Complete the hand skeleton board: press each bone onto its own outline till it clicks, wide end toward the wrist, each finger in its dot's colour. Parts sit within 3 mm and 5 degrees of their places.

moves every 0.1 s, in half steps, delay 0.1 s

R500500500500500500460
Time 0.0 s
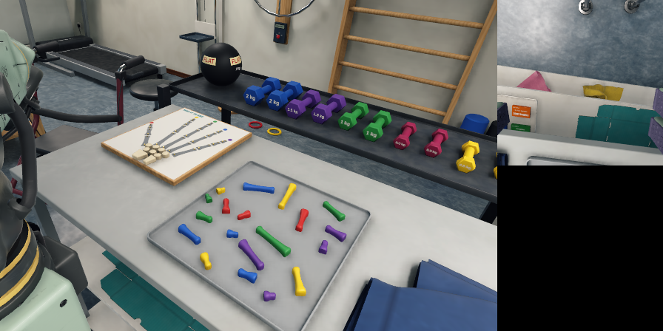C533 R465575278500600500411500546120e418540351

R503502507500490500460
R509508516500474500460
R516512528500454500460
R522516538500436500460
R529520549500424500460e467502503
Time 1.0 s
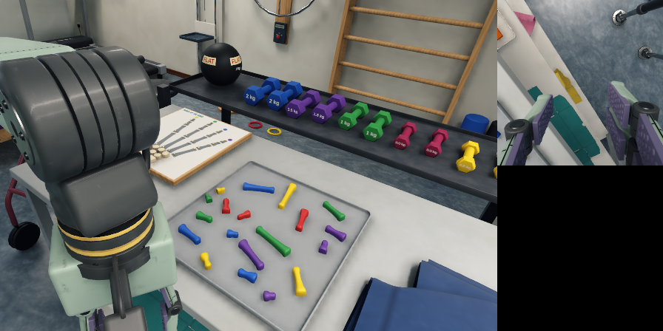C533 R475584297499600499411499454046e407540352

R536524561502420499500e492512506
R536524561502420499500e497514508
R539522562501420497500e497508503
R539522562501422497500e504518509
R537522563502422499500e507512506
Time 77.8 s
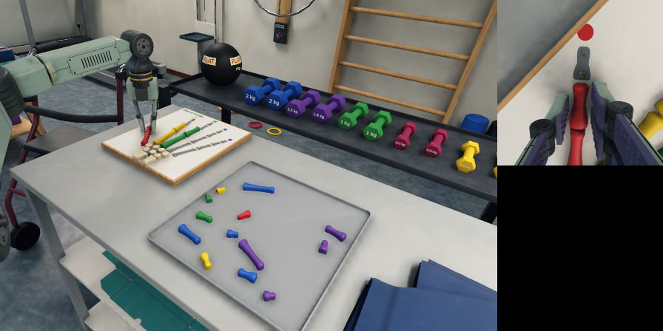C533 R426617479500600500598500517021e371567409

R529464477500516500500
R556470457500532500500
R584476437500548500500
R602480421500558500500
R606486417500562500500
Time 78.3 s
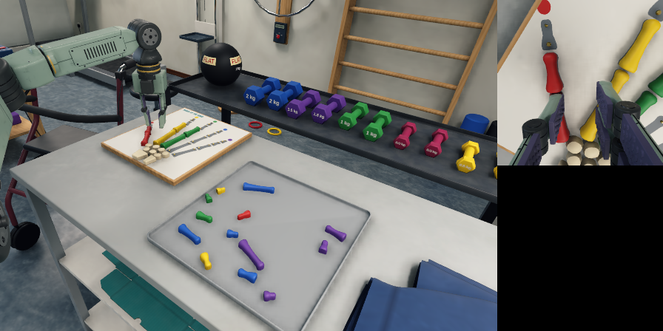C533 R437609471500600500600500496030e373563409

R608492416500564500500
R607494419498562501500
R607496419498562501500
R606500417499562498500
R610502416499564498500
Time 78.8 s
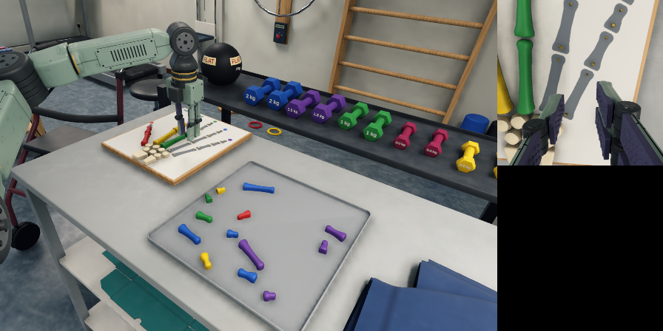C533 R464607450499600500583501444030e384561412

R606504417500562500500e579512513
R606506417500562500500e586512510
R606512417497562499500
R604514421497562499500
R594516429499562498500
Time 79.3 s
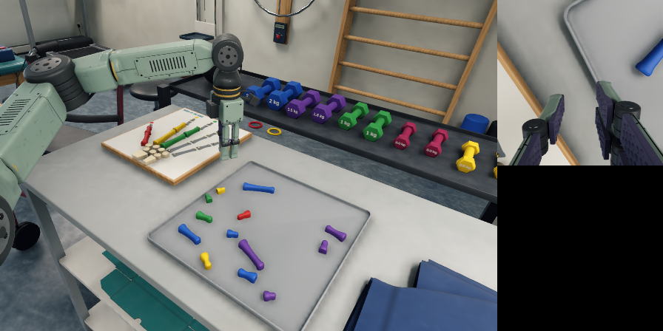C533 R493608428499600500539500408030e405563414

R581518439501560497500
R558520457500550500500
R538520471500536500500
R520516485499522498500
R510510492499512498500
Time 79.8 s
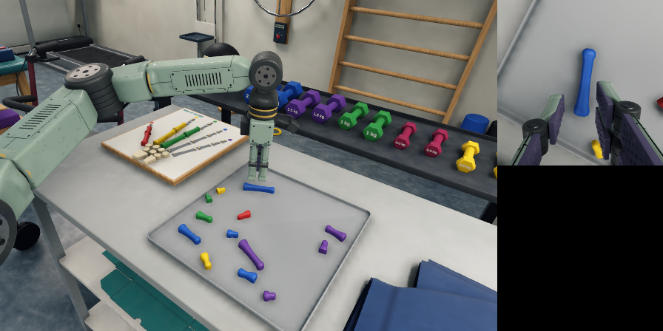C533 R511613415499600500493500400030e422566413

R502504499
hold
hold
hold
R500516500
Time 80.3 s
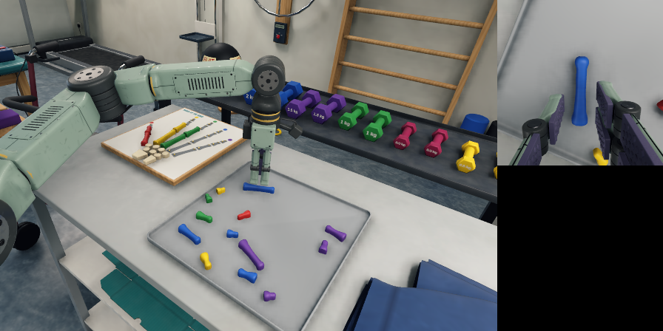C533 R512614414500600500488500401030e423567413

R500532500
R500538500
R500530500
R499522498
R500514500
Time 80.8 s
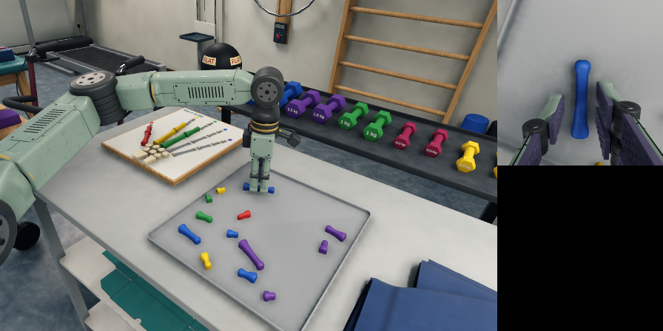C533 R512621414500600500488500401030e423570414

R500506500
hold
R500500500500502500470
hold
hold
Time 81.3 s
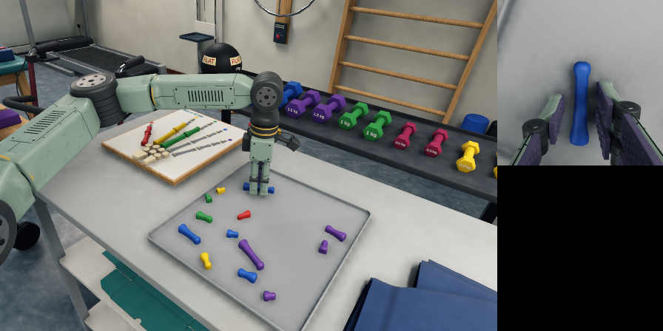C533 R512623414500600500487500401029e422571414

hold
hold
hold
hold
hold
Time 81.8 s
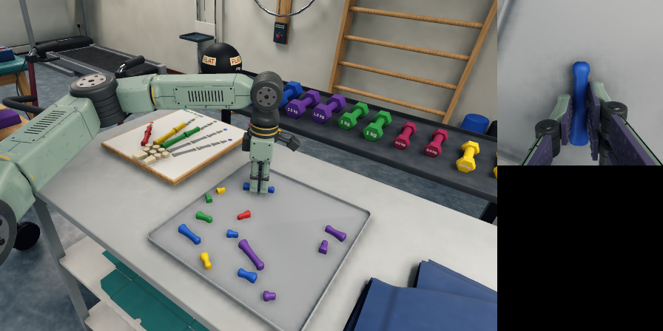C533 R512623414500600500487500401014e422571414

R500498500
R500488500
R500476500
R500464500
R500458500
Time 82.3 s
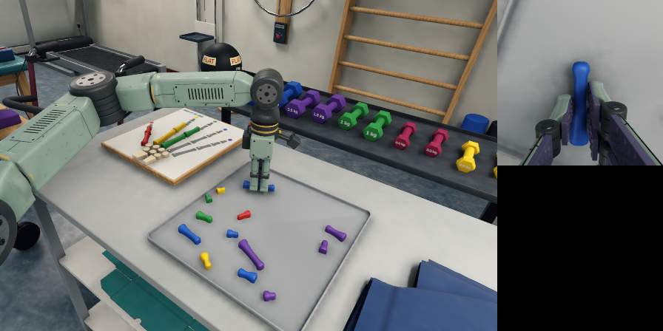C533 R512620414500600500487500401013e422570414

R499464498
R500474500
R500488500
hold
hold
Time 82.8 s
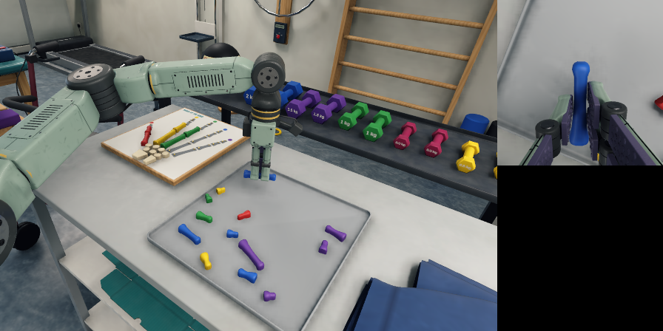C533 R512613414500600500487500401013e423566413

hold
R489490509500492500500
R475480519500484500500
R455476534500476500500
R440482544500470500500
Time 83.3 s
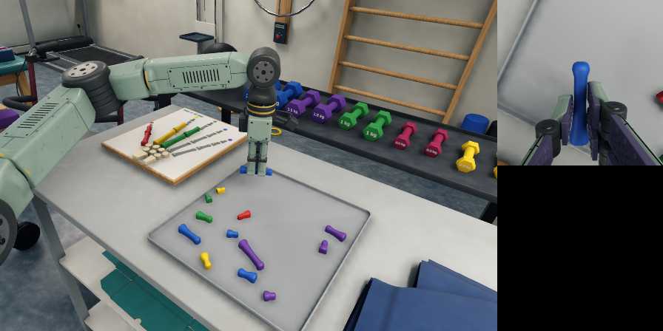C533 R509610416500600500494500400013e421565413

R424486557500464500500
R414488564500464500500e422502506
R413492566500466500500
R413496566501466502500
R408500570501464502500
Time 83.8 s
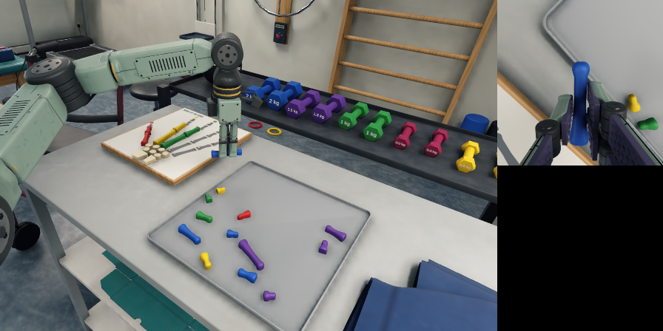C533 R488607431501600500525500403013e403564415

R407502569500464500500
R409506568498464501500
R413510566499464503500
R421514561501466502500
R431516552503466501500
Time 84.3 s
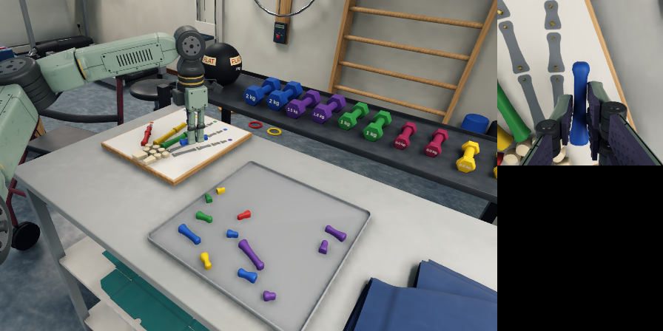C533 R465608449500600499554499416013e385564413

R445518540500470500500
R462516529500478500500
R478514515500486500500
R490510506500492500500
R498506501501496502500
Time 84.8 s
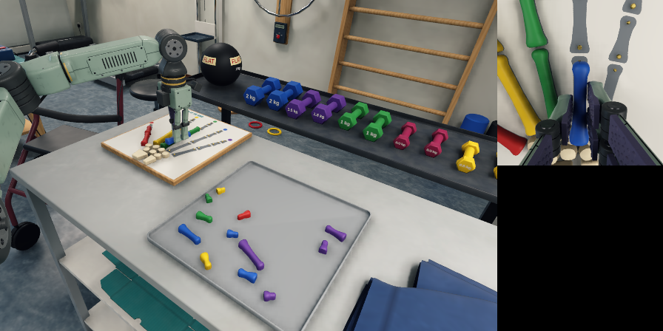C533 R454612456500600500570499429013e378566411

hold
hold
hold
R503508501
R503516501
R503520501
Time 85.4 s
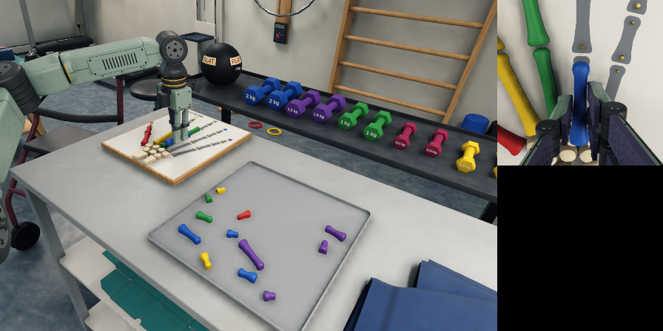C533 R454613457500600500571500430013e378566411

R502518499
R500514500
R500512500
R500508500
R500506500
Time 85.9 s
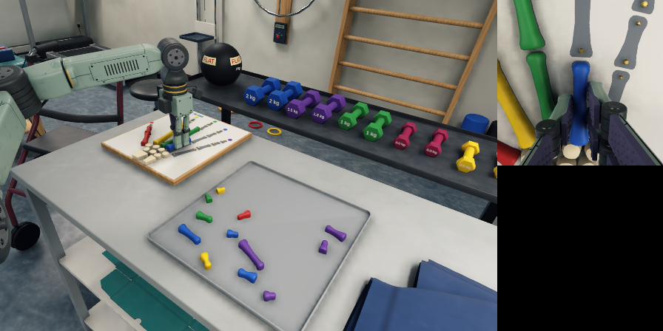C533 R454618457500600500571500430013e378568411

R500504500
R500504500
hold
hold
R500510500
R500518500
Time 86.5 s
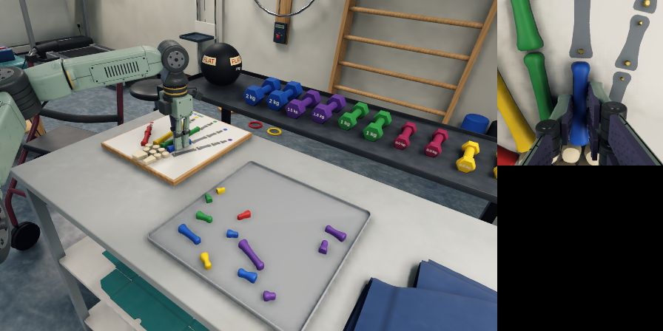C533 R454619457500600500571500430013e377569411

R500526500
R500530500
hold
R500528500
R500518500
R500508500
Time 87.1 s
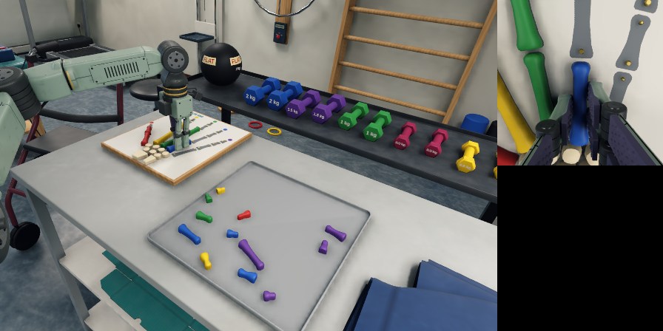C533 R454619457500600500571500430013e378569411

R500506500
hold
hold
R500500500
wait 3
R500500500500500500510
R500500500500500500506
hold
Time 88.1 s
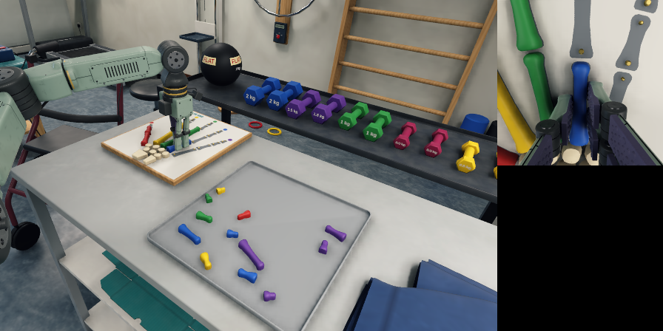C533 R454619457500600500571500430014e377569411

hold
hold
R500496500
R500486500
R500472500
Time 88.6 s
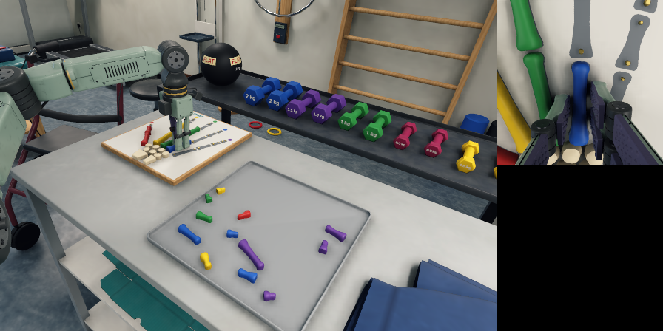C533 R454619457500600500571500430020e377569411

R506464489502504499510
R519464466502514499500
R534468436500530500500
R550476406498546501500
R561482386498556501500
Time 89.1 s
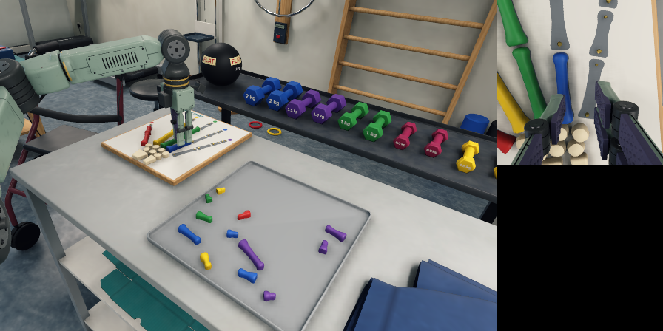C533 R458610450500600501564500423030e378565411

R564486378500558500500
R566490376500560500500
R566494376498560501500e545472503
R565498380497558499500e553468502
R566498377497558499500e563484506
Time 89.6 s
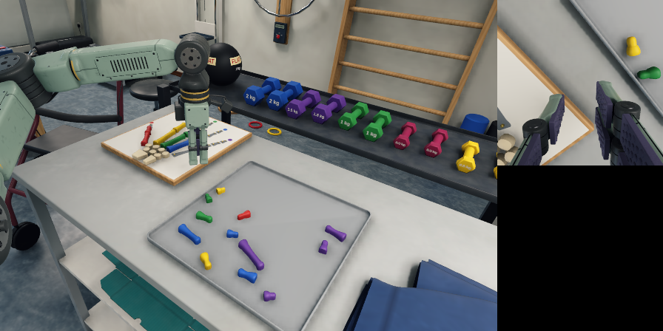C533 R474607419500600501517501401030e386561412

R567502375497560499500
R564504378498560501500
R566506376498562501500
R564510378499558498500
R563514381499558498500
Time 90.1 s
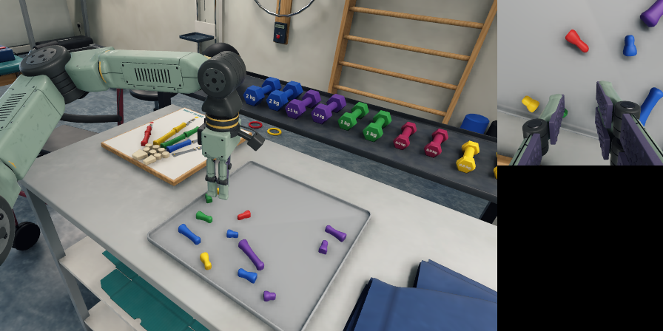C533 R491607388499600501464500407030e406558413

R556518395498558501500
R550520410498556501500
R537522433497548499500
R523518456499536498500
R512516476499522498500
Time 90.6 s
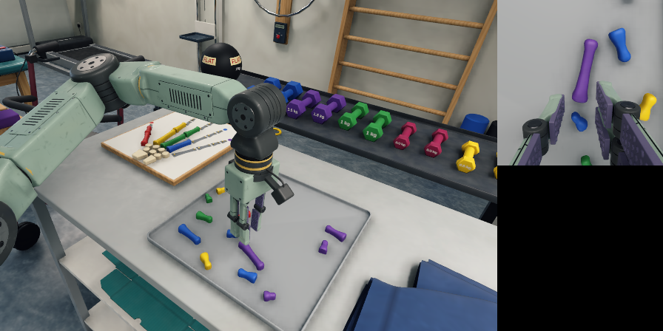C533 R505612363499600500424500435030e429560410

R505510491499510498500
hold
R500502500500502500500
hold
hold
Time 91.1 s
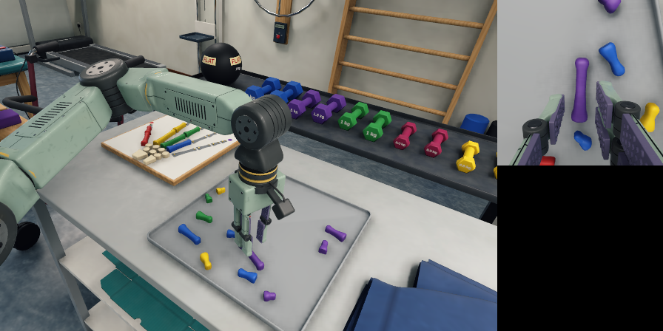C533 R507614359500600500417500444030e432562410

R502514499
R501528497
R501536497
R502532499
R500522500
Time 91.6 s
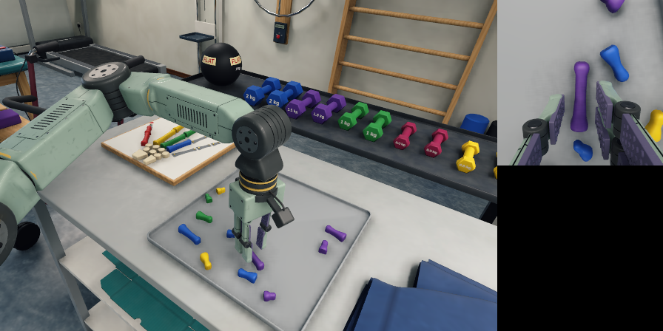C533 R507619359500600500417500444030e433564410

R500514500
hold
R500502500
R500500500500500500470
hold
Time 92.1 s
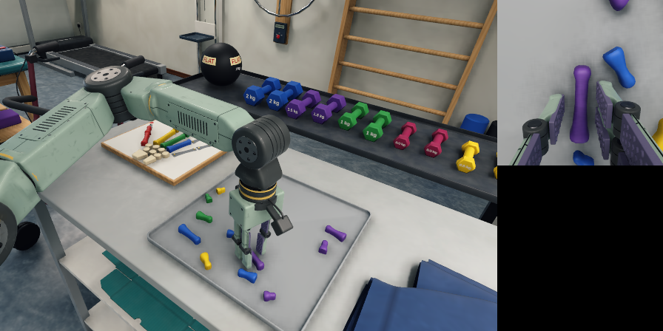C533 R507622359500600500417500444030e433566410

hold
hold
hold
hold
hold
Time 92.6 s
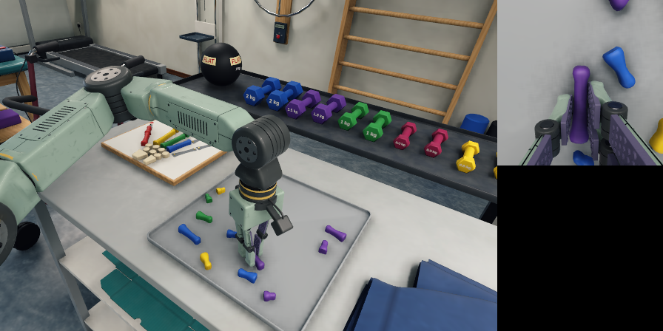C533 R507622359500600500417500444014e433566410

hold
R500498500
R500488500
R500476500
R500464500
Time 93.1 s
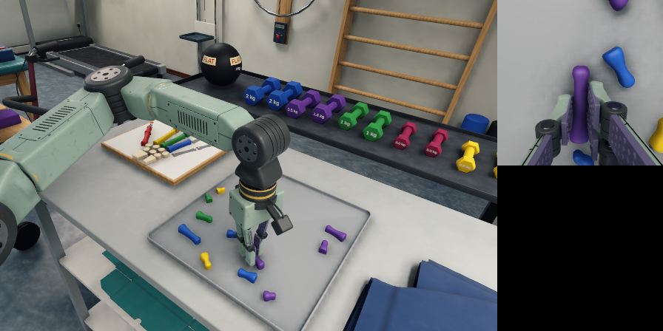C533 R507622359500600500417500444013e433565410

R500458500
R500464500
R500474500
hold
R500496500
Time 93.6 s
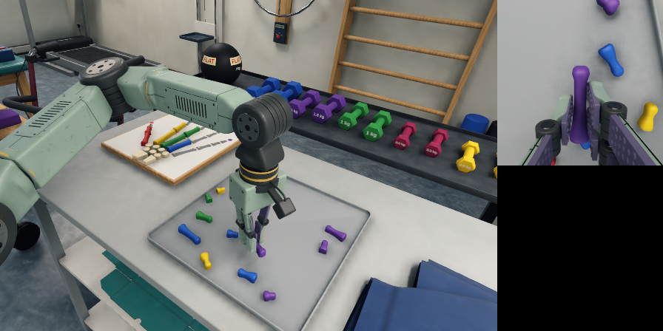C533 R507613359500600500417500444013e432561409

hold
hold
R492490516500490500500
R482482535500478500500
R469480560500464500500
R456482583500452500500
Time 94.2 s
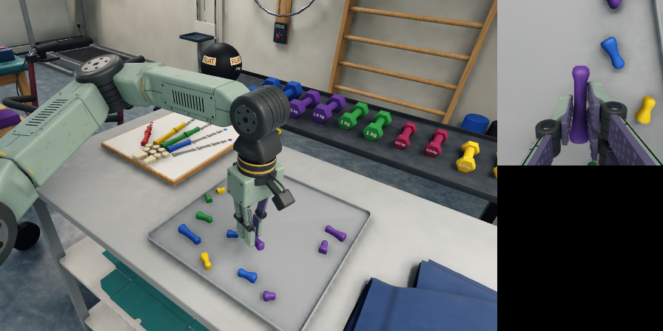C533 R505611362500600500421500439013e429560410

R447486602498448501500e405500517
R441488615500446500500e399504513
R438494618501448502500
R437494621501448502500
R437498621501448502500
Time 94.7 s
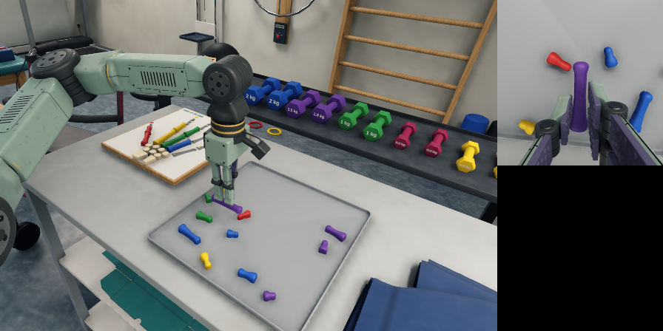C533 R492607388500600500456500410014e405559414

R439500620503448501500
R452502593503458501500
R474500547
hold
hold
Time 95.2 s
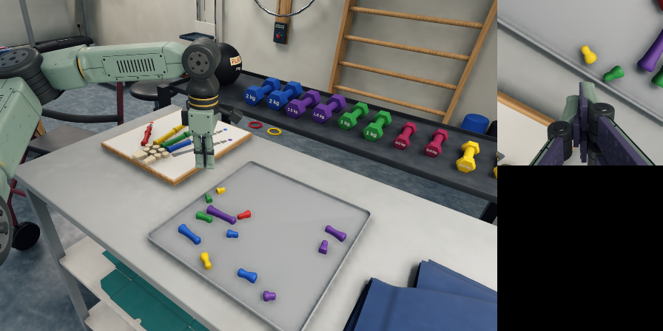C533 R478607413500600500493500400000e389560412

R505502487500506500530
R512506476500512500500
R518510460500520500500
R524512447500526500500
R529512434500528500500
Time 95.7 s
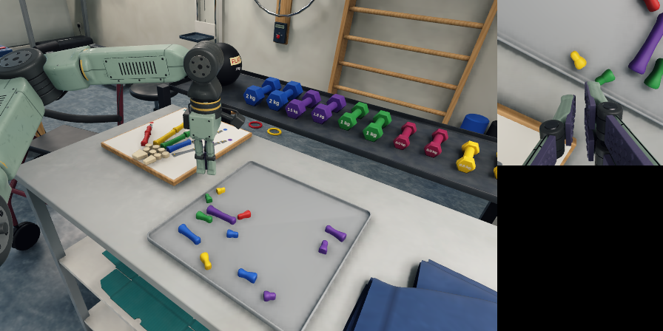C533 R480608409500600500485500401012e391560413

R533512428500528500500
R531514429500530500500
R527516439500528500500
R518516456497524499500
R515516468497520499500
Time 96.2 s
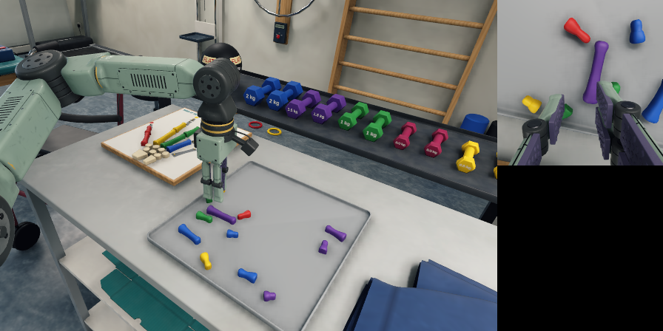C533 R488611392500600501460501408030e401561414

R508512484500512500500
R503508492500506500500
hold
R500502500
hold
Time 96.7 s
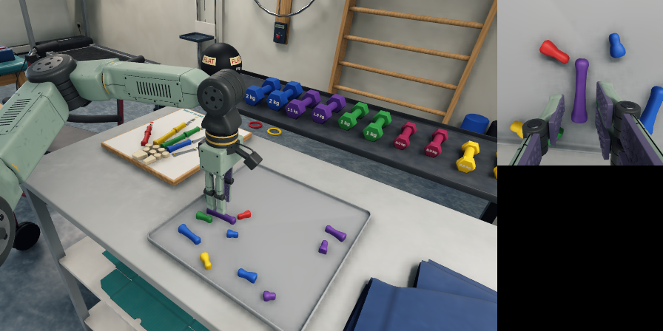C533 R490614387500600500451500413030e404562414

hold
R492506501500500500470
R484512504
R482516503
R484514502
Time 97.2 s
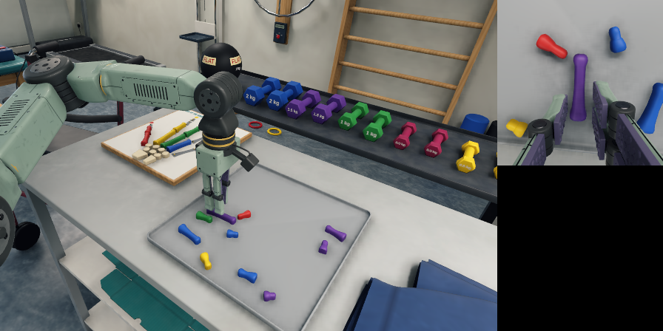C533 R488616388500600500451500413020e403563414

R488514503
R493514503
R496514502
R498514501
hold
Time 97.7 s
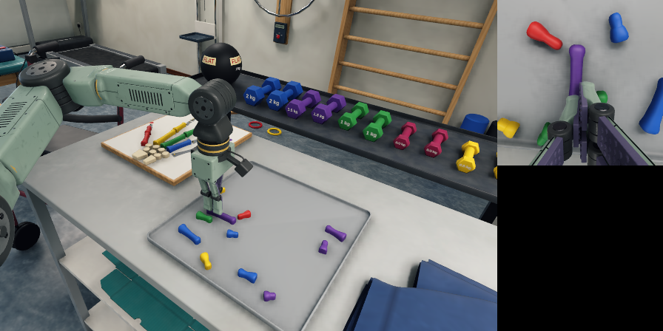C533 R486620388500600500451500413000e400565415

hold
R498500505
R496500510
R494500518
R495502519
